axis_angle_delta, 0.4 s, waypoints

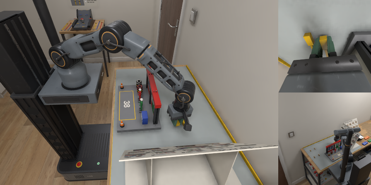R 580 -248 43, -1 0 -100, -98 -20 0, 17. Base. Camera 375 -661 609, 4 74 -67, 100 -5 1

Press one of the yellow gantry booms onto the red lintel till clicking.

position: 2.0 0.3 10.4; rotation: 0.00 0.00 1.00 28.9; gripper: 0.0
base: 0.0 0.0 0.0
